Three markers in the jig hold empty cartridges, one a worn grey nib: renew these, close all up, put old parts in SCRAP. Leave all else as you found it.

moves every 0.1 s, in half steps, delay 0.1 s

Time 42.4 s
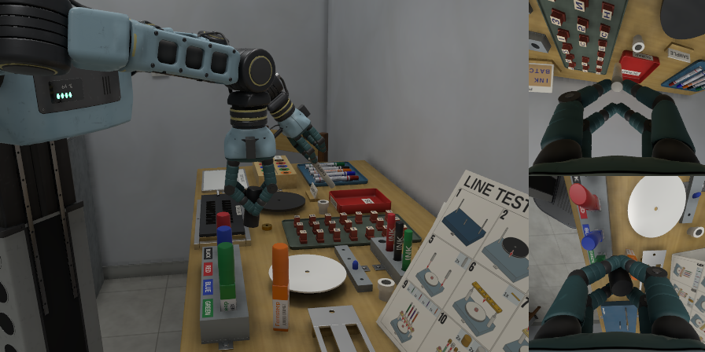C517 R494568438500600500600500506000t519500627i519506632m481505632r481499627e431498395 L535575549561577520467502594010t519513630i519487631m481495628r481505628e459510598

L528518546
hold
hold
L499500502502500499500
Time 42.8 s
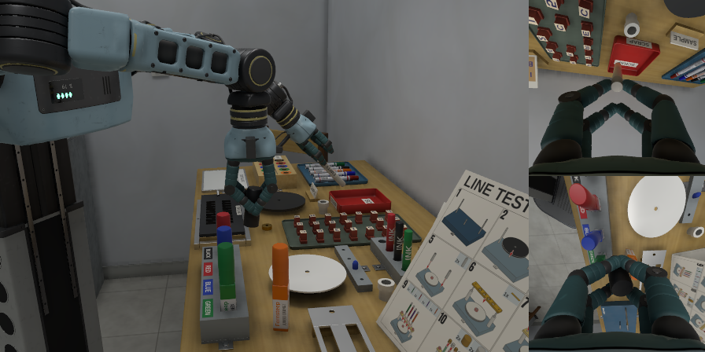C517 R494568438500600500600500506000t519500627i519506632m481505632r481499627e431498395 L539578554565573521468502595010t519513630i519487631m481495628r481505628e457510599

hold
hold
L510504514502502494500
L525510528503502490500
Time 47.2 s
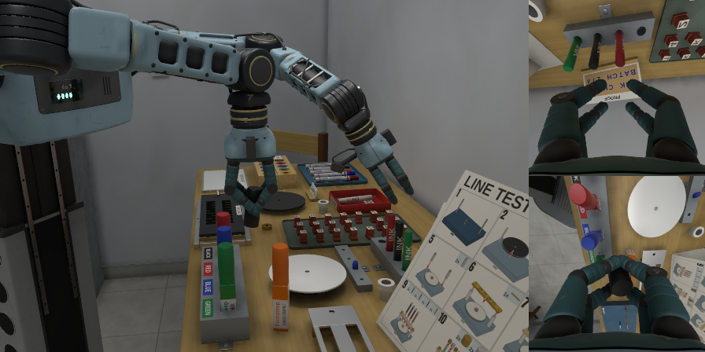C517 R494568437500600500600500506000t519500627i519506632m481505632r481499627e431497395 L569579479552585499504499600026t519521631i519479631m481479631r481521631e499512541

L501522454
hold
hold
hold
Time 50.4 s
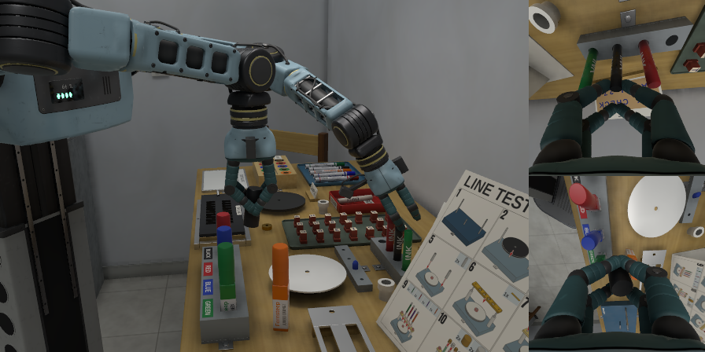C517 R494568437500600500600500506000t519500627i519506632m481505632r481499627e431497395 L571590474550586497506500600010t519512630i519486630m481495628r481505628e498516533

L474406503500498500500
L443406503500492500500
L408416505500488500500
L381432507500484500500e499458550
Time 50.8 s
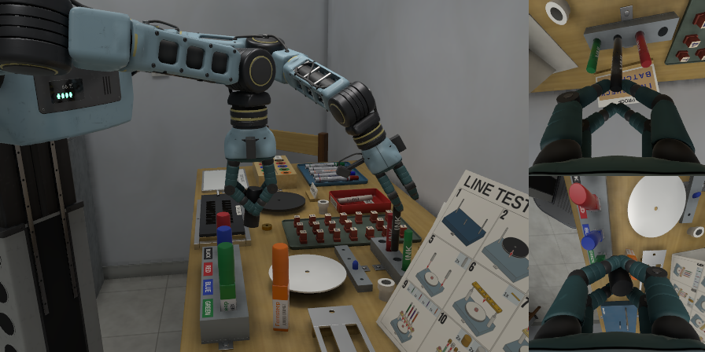C517 R494568437500600500600500506000t519500627i519506632m481505632r481499627e431497395 L565576474550586498503500600010t519512630i519486630m481495628r481505628e499510540

L365442509500482500500
L357448511502480501500
L355450510501480502500
L355450510501480502500
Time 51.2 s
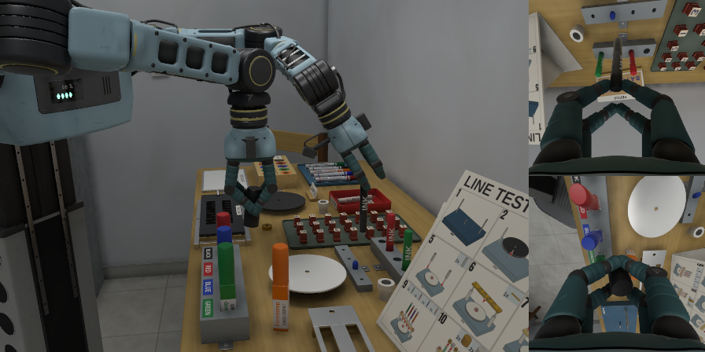C517 R494568438500600500600500506000t519500627i519506632m481505632r481499627e431497395 L547568475551586502495500600010t519512630i519486630m481495628r481505628e498505547

L355452510501480502500
L355452510502478501500e501478498
L353452509502478501500e502478486
L353452509502478501500e503476476
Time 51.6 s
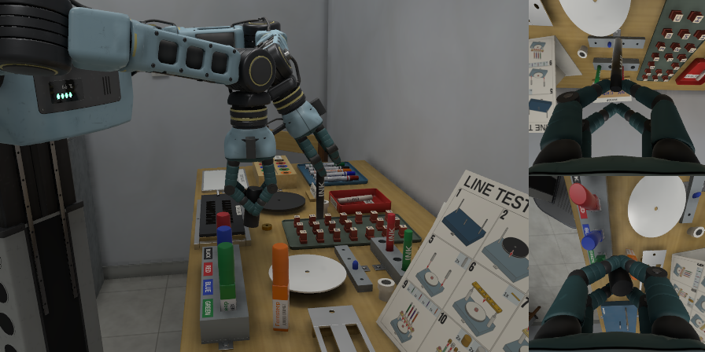C517 R494568437500600500600500506000t519500627i519506632m481505632r481499627e432497395 L525560477550586507485500599010t519512630i519486630m481495628r481505628e498502548

L351456509501480502500
L351470509501482502500e505476457
L351490509501486502500e501460442
L355516510e497450428
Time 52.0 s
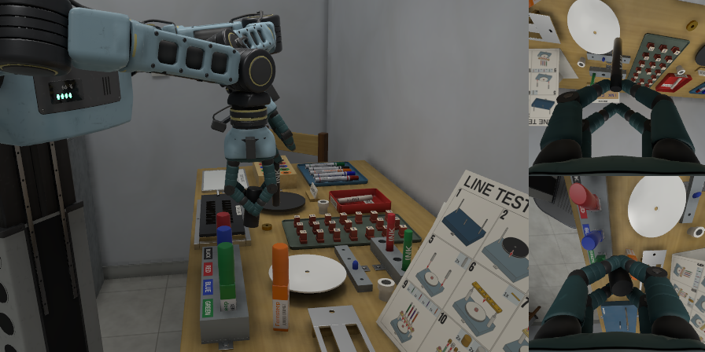C517 R494568437500600500600500506000t519500627i519506632m481505632r481499627e432497395 L503554478549586512475501597010t519512630i519486630m481495628r481505628e499498543

L363540510502494501500e495456419
L393554509e497478428
L426556509
L458542506
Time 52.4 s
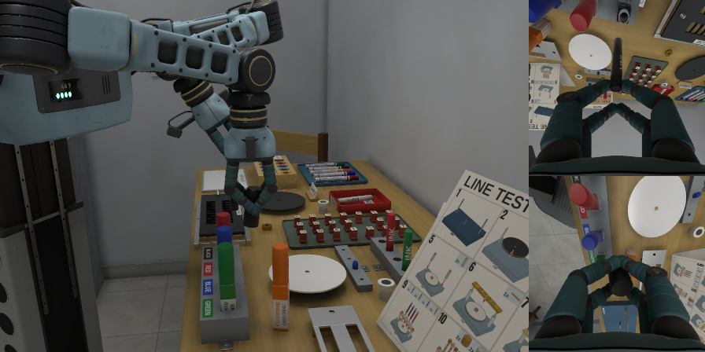C517 R494568437500600500600500506000t519500627i519506632m481505632r481499627e432497395 L483560479549586514473500596010t519512630i519486630m481495628r481505628e498493531

hold
hold
hold
hold
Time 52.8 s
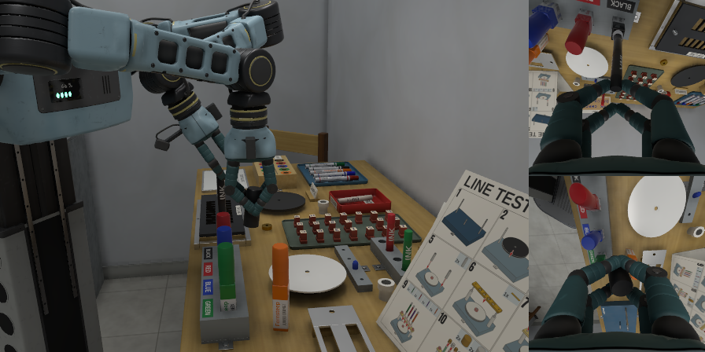C517 R494568437500600500600500506000t519500627i519506632m481505632r481499627e432497395 L480564480548586514472500596010t519512630i519486630m481495628r481505628e498494529

hold
L497508497
L493518496
L493526496
L495526496
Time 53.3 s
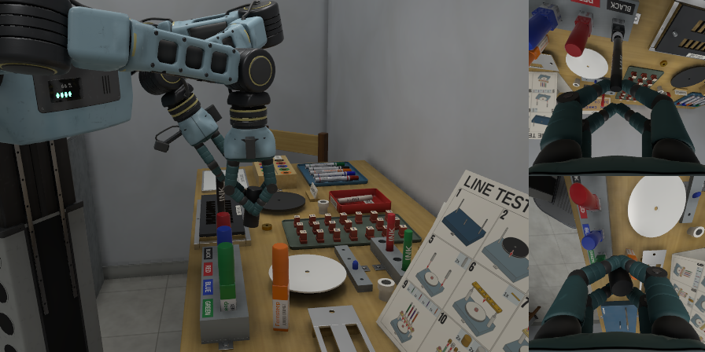C517 R494568437500600500600500506000t519500627i519506632m481505632r481499627e432497395 L480565479548586514472500596010t519512630i519486630m481495628r481505628e498496528

L496518499
L498510499
hold
hold
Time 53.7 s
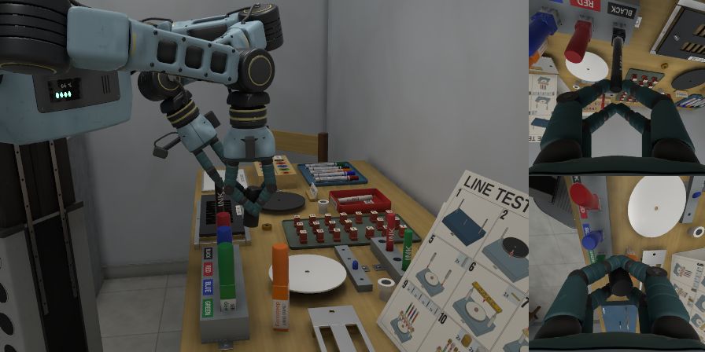C517 R494568437500600500600500506000t519500627i519506632m481505632r481499627e432497395 L479567479548586514472500596009t518512630i519486630m481495628r481505628e498496527

hold
L500498500
L499490502
L499482502
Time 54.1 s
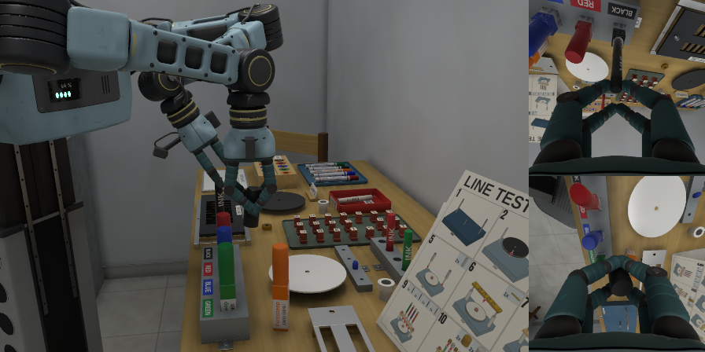C517 R494568437500600500600500506000t519500627i519506632m481505632r481499627e432497395 L479567479548587514472500596009t518512630i519486630m481495628r481505628e498496528

L499478502
L498480501
hold
hold
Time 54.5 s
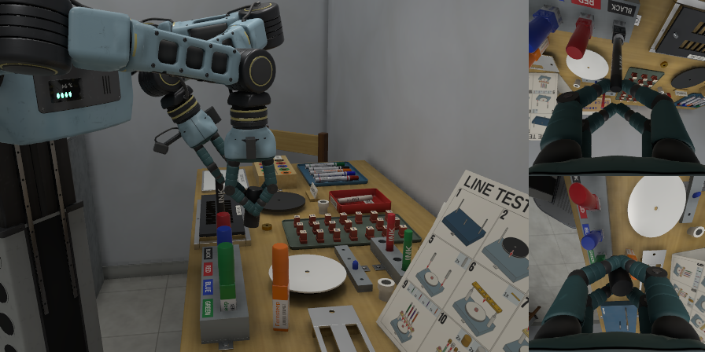C517 R494568437500600500600500506000t519500627i519506632m481505632r481499627e432497395 L480565479548587514472500596010t519512630i519486630m481495628r481505628e498495528

hold
L498498499
hold
L496500501
L495508503
L493516504
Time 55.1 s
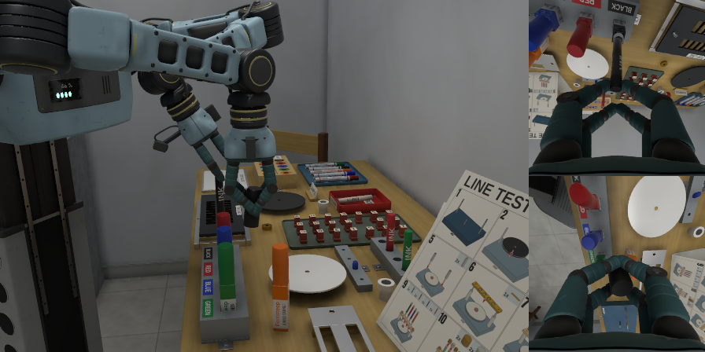C517 R494568437500600500600500506000t519500627i519506632m481505632r481499627e432497395 L480564479548586514472500596010t519512630i519486630m481495628r481505628e498495528

L495522503
L496522501
L498516501
hold
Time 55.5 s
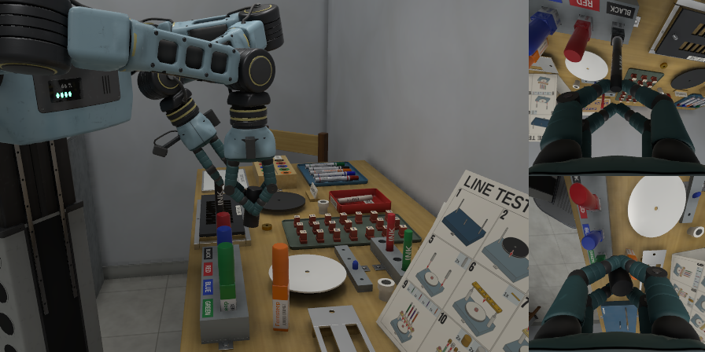C517 R494568437500600500600500506000t519500627i519506632m481505632r481499627e432497395 L479567479548586514472500596009t519512630i519486630m481495628r481505628e498497528

hold
hold
hold
L500498500
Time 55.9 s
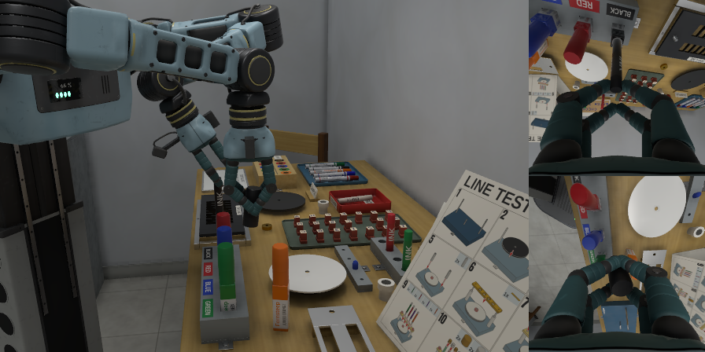C517 R494568437500600500600500506000t519500627i519506632m481505632r481499627e432497395 L479567479548587514472500596009t518512630i519486630m481495628r481505628e498497528

L500488500
L498482499
L498476501
L496480501i500524488
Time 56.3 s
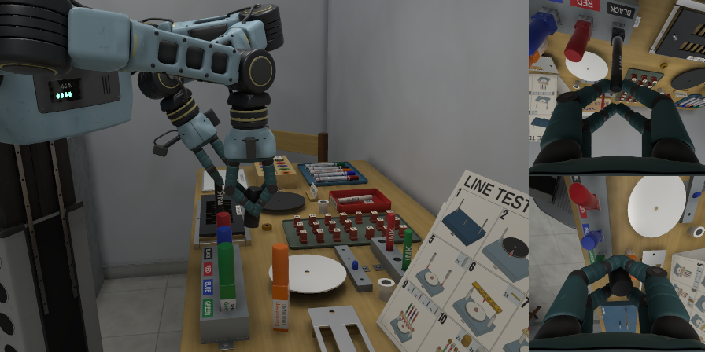C517 R494568437500600500600500506000t519500627i519506632m481505632r481499627e432497395 L479566479548587514472500596010t519512630i519486630m481495628r481505628e498496528

hold
hold
hold
hold
L502508501
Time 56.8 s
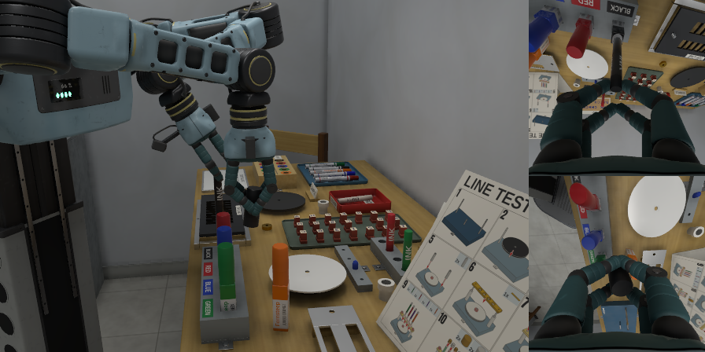C517 R494568437500600500600500506000t519500627i519506632m481505632r481499627e432497395 L479564479548586514472500596010t519512630i519486630m481495628r481505628e498495528

L504516501
L504524501
L502524501
hold
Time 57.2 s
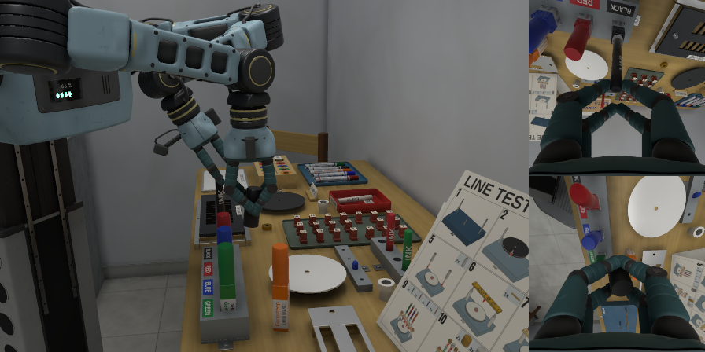C517 R494568437500600500600500506000t519500627i519506632m481505632r481499627e432497395 L480567479548587514472499596010t519512630i519486630m481495628r481505628e498497528

L498510501
L498508501
hold
hold
